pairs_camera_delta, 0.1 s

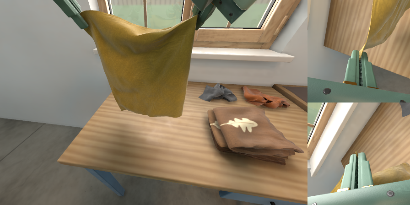R 91 -171 212, 6 -8 99, 68 74 2, 2. L -172 -195 245, 28 39 88, -10 92 -38, 2. Base. Head 9 40. Camera 1137, 0 -76 -65

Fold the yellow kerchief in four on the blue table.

R: position x=+0 y=-1 z=+1 rotation rx=+1.8 ry=+0.3 rz=-6.0 grip=-2 | L: position x=+0 y=-2 z=+1 rotation rx=+0.9 ry=-0.2 rz=+0.3 grip=-2 | base forward=+0 left=+0 turn_left=+0.0
